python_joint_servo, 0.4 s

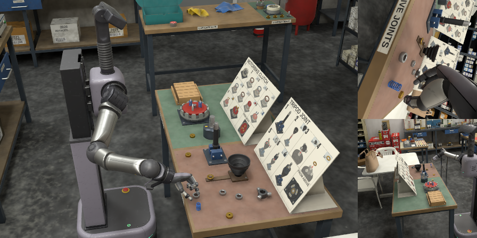R joints 134 124 69 80 -78 -56 -108, 331 -655 64, 49 -58 -65, 77 64 1, 18, tips 13 19 105, 13 60 106, 6 37 62, -8 33 55. Torso joints 666. Base. Camera 97 -1825 1123, 13 85 -52, 99 -17 -2
arm.servo_j([2.346, 2.166, 1.210, 1.398, -1.362, -0.980, -1.884])
arm.gripper.move(0.018)
arm.move_thumb(0.013, 0.019, 0.105)
arm.move_index(0.013, 0.060, 0.106)
arm.move_middle(0.006, 0.037, 0.062)
arm.move_ring(-0.008, 0.033, 0.055)
torso.move(0.666)
base.move(0.000, 0.000, 0.000)

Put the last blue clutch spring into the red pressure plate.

arm.servo_j([2.398, 2.136, 1.092, 1.308, -1.324, -0.924, -1.964])
arm.move_ring(-0.008, 0.034, 0.055)
